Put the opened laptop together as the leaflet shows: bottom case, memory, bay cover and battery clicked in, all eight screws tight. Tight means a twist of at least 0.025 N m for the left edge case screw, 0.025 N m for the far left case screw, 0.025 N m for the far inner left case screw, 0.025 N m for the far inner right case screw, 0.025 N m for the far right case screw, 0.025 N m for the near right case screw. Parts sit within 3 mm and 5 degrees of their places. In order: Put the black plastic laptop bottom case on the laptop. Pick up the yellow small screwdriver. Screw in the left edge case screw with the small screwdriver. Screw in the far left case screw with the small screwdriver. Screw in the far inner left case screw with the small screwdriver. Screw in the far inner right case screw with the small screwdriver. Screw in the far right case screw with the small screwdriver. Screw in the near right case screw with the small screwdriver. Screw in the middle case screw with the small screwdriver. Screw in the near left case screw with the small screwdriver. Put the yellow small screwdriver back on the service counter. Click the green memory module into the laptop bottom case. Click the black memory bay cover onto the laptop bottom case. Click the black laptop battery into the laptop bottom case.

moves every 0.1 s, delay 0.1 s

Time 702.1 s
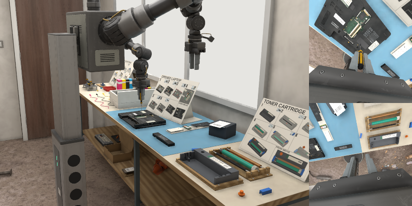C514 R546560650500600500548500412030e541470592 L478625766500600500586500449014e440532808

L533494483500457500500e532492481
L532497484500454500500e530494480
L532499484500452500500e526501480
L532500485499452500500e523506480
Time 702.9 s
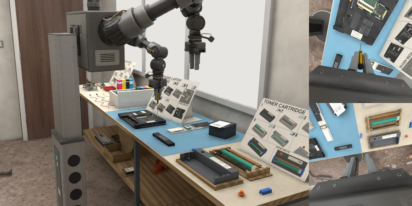C514 R546560650500600500548500412030e541470593 L504623753499600500573500568014e463528792

L530500484500452499500e523499474
L530500485500452499500
L531502485500455500500
L530503485500459500500
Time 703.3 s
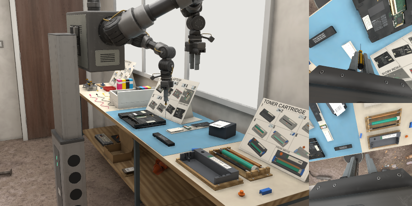C514 R546560650500600500548500412030e541470592 L517623747500600500515500599014e472529782

L528507484501466500500
L526509486501473499500
L523513488500481499500
L521514490500488499500
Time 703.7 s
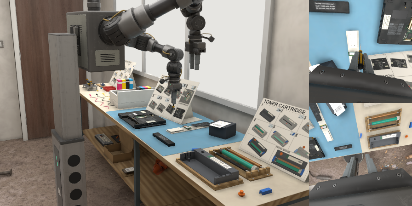C514 R546560650500600500548500412030e541470592 L528626741500600500471500596014e479534769

L516514491500494499500
L513513493
L509510496
L506507497
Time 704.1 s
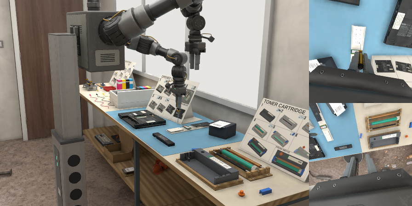C514 R546560650500600500548500412030e541470592 L534632738500600500463500593014e482538758

hold
hold
L500500500
hold
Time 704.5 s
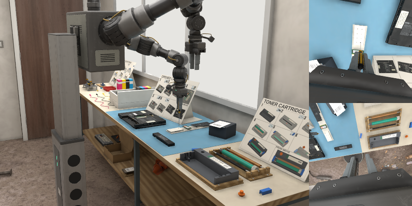C514 R546560650500600500548500412030e541470592 L536633737500600500463500593014e483539755

hold
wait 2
L501502500500500501500
L500505499
L499506499
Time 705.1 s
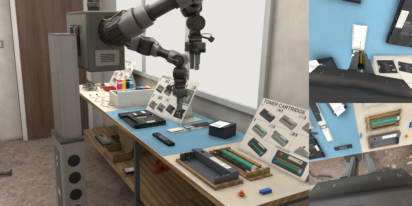C514 R546560650500600500548500412030e541470592 L536634737500600500463500593014e483539754

L499506500
L500505501
L500504500
hold
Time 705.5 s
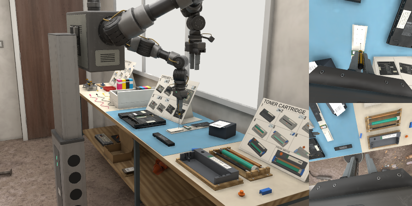C514 R546560650500600500548500412030e541470592 L536636737500600500463500593014e483541752

hold
L500499500
L500496500
L500492500
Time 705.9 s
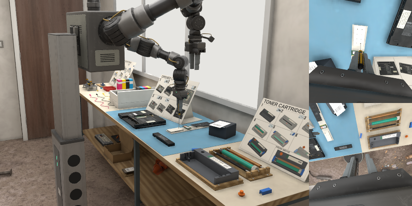C514 R546560650500600500548500412030e541470592 L536636737500600500463500593014e483541752

L499490500
L499490500
L500491500
hold
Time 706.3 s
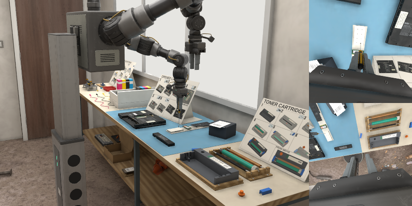C514 R546560650500600500548500412030e541470592 L536632737500600500463500593014e483539754

L500498500
hold
hold
hold
L498496501
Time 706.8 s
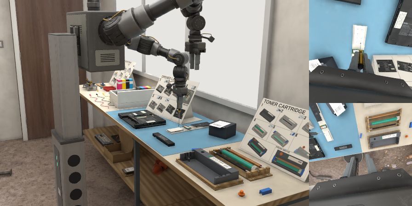C514 R546560650500600500548500412030e541470592 L536631737500600500463500593014e483538755

L496493503
L490489507
L483487511e489491530
L475485517e483491540
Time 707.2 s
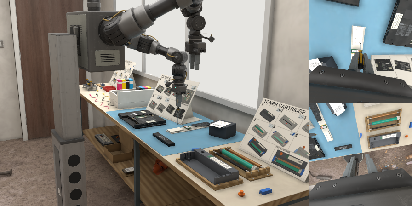C514 R546560650500600500548500412030e541470592 L533628738500600500463500593014e482537759

L468486521500499500500e479491544
L461490525e476488546
L456493528e473486546
L454496531499499501500
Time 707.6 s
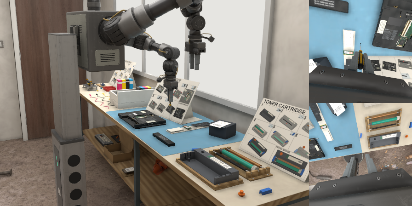C514 R546560650500600500548500412030e541470592 L520623747501600501463500593014e474533776

L452498531499498501500
L453500530
L453501530500499501500
L454500531e461493533
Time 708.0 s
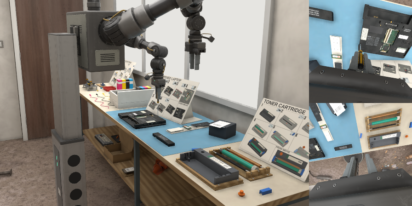C514 R546560650500600500548500412030e541470592 L501623760500600500461500592014e460531794

L452500531500499500500e461485531
L453499530500499500500
L453500529500498500500
L452500530
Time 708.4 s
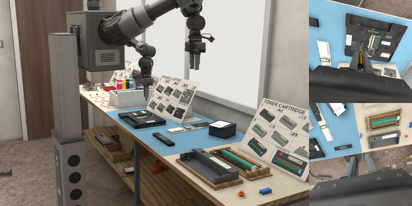C514 R546560650500600500548500412030e541470592 L482622772500600500460500591014e443527807

L453500530
L455500529500499501500
L458502528e452493515
L460504526e453497511
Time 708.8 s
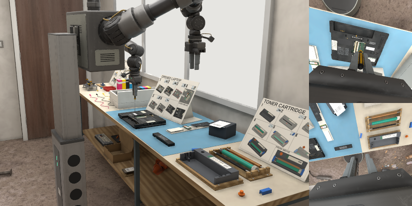C514 R546560650500600500548500412030e541470592 L463623784500600500458500591014e423527816

L463505524500499500500e453500508
L467507521
L472509518
L479509514
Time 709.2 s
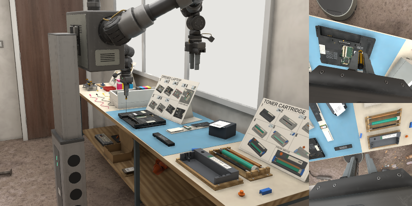C514 R546560650500600500548500412030e541470592 L449625793500600500457500590014e404526819

L485508510
L490506506
L494504504
hold
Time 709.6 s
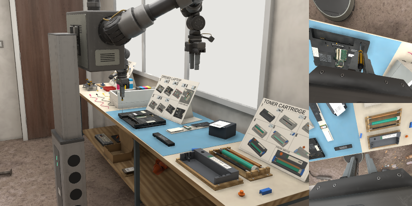C514 R546560650500600500548500412030e541470592 L443628797500600500457500590014e396527819

hold
hold
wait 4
L499502499
L499504499
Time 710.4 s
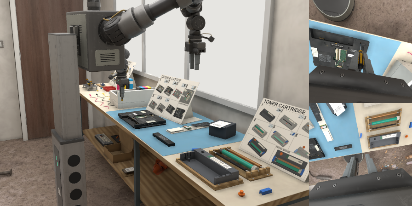C514 R546560650500600500548500412030e541470593 L442629797500600500457500590014e396527819

hold
L500502500
hold
L500501499
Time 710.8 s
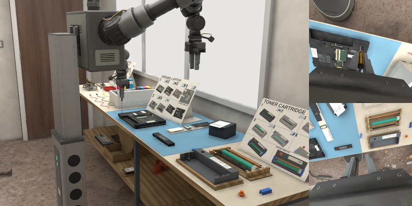C514 R546560650500600500548500412030e541470593 L442630797500600500457500590014e396527819

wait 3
L500500500
L500501500
hold
L500501500
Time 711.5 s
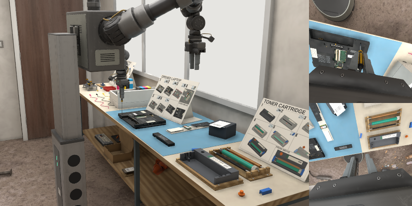C514 R546560650500600500548500412030e541470593 L442630797500600500457500590014e396528819

hold
L500501500
hold
hold
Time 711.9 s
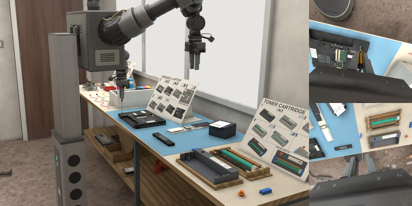C514 R546560650500600500548500412030e541470593 L442631797500600500457500590014e396528819

hold
hold
hold
L499500500
L499501500
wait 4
L500501499
L500502499500511500500
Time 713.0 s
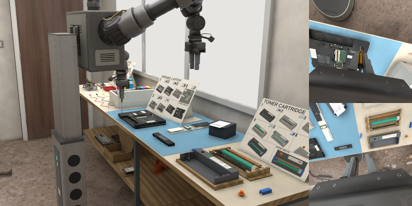C514 R546560650500600500548500412030e541470593 L442631797500600500457500590014e396528819

L500503499500531500500
L500503499500546500500
L500503500499553500500
L500502500499553500500
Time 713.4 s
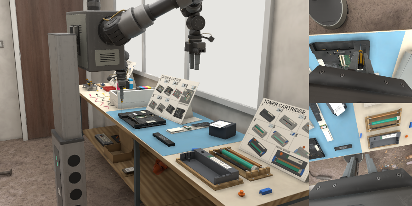C514 R546560650500600500548500412030e541470593 L442631797500600501492499600014e396528819

L499502498500554500500
L499502498500554500500
L499502498500554500500
L499502500499554500500
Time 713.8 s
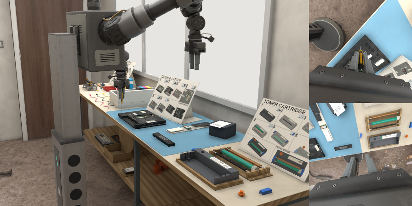C514 R546560650500600500548500412030e541470593 L442631796500600501561499579014e397528819

L499502500499554500500
L498502500499554500500
L498502499500553500500
L498503499500553500500
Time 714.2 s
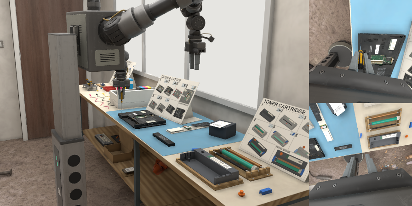C514 R546560650500600500548500412030e541470593 L442631796500600500599500515014e396528819

L498502500500554500500
L499502501499553501500
L499502501499554501500
L498503500500554500500
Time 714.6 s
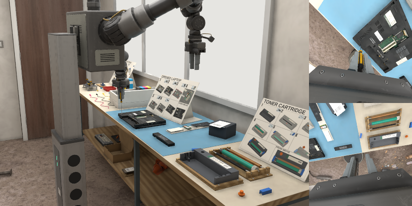C514 R546560650500600500548500412030e541470593 L441631796500600500583500445014e396528819

L499503500500554500500
L499502500500553500500
L500502501499553501500
L499502502499553500500
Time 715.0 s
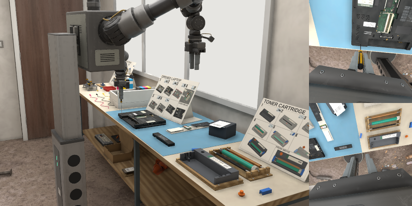C514 R546560650500600500548500412030e541470592 L441631797500600501523501403014e396527819

L499503502499554500500
L499503501500553500500
L501502501500554501500
L501502501500553501500
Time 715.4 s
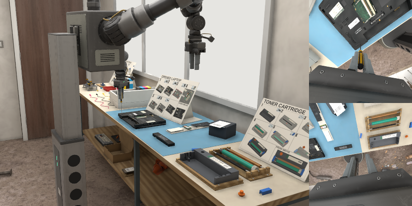C514 R546560650500600500548500412030e541470593 L441631797500600500451500413014e396527819

L500502500500546500500
L500502500500527500500
hold
hold
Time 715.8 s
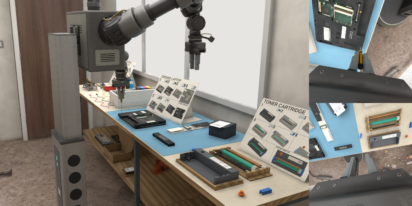C514 R546560650500600500548500412030e541470593 L441631797500600501410500456014e396527819

hold
L499500500
L499498501499496500500
L499497501499476500500
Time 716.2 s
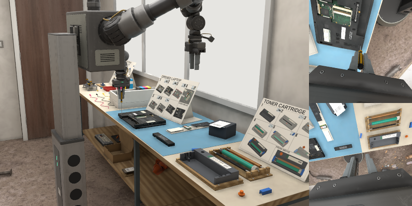C514 R546560650500600500548500412030e541470593 L441631797500600501410500457014e397527819

L499498499500454500500e499500500
L498499498500442500500
L500500497501439500500
L499500499500438500500
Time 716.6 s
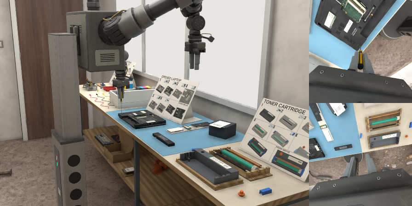C514 R546560650500600500548500412030e541470592 L441631797500600500443500418014e395527819

L500500499500440500500e500500500
L500500500500439500500
L501500499500439500500
L500500499500439500500
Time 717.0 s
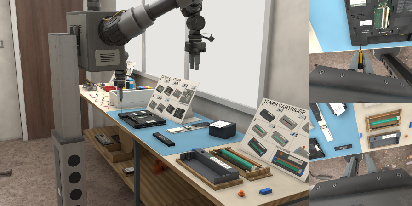C514 R546560650500600500548500412030e541470592 L441631797500600500525500403014e395528819

L501499499500439500500
L501500499500439500500
L500500499500439500500e502502499
L500500499500439500500
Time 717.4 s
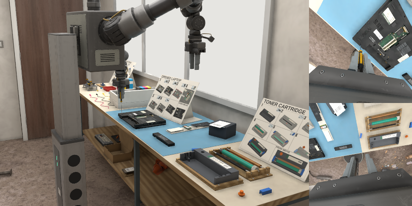C514 R546560650500600500548500412030e541470592 L441631796500600500590500456014e394529819

L502500500500440500500
L502500500500440501500
L502500500500438500500e502501500
L501500500500438500500
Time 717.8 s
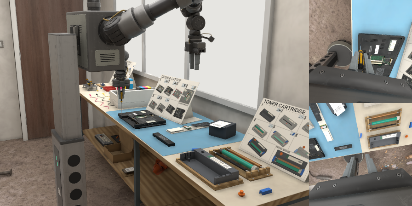C514 R546560650500600500548500412030e541470592 L442631796500600500592500538014e394530819

L501500501500439500500
L500500501500440500500
L500500501500439500500
L500500501500438500500e498501500
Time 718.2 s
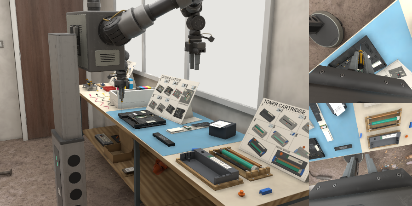C514 R546560650500600500548500412030e541470592 L442631797500600500532500595014e394531819

L500501501500443500500
L500502501500462500500
L500504500500488500500
L500503499500521500500
